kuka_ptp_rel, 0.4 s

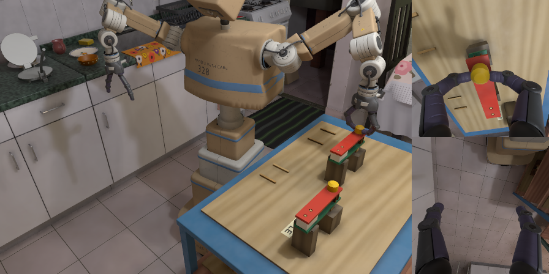R joints 136 40 -117 107 -84 32 61, 370 -313 1016, 0 0 -100, 0 100 0, 126, tips 0 -74 146, 0 74 147. L joints 43 139 -59 121 -65 26 -24, 86 589 961, 0 0 -100, 38 93 0, 24, tips 0 20 130, 0 -20 131. Torso joints 445. Base. Camera 1193 785 1630, -66 -52 -55, -59 81 -6

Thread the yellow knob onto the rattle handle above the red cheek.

R: PTP_REL {A1 -0.09, A2 -0.03, A3 -0.03, A4 -0.05, A5 0.06, A6 -0.05, A7 -0.01}
L: PTP_REL {A1 -0.08, A2 -0.20, A3 0.06, A4 -0.08, A5 -0.15, A6 -0.07, A7 -46.76}
L: GRIP(9.4)
L: SET_index({index_x 0.0, index_y 0.5, index_z -1.4})
